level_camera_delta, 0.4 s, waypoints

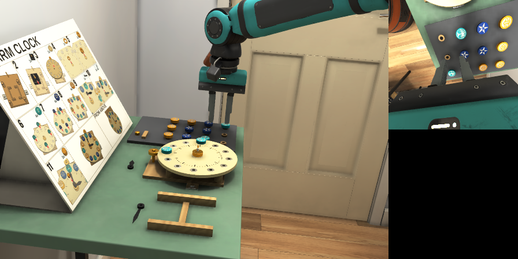R 86 382 991, 0 100 -1, -99 0 12, 28. Camera 439, 2 39 92, 100 -6 0

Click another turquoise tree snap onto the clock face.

R522519550501500500500
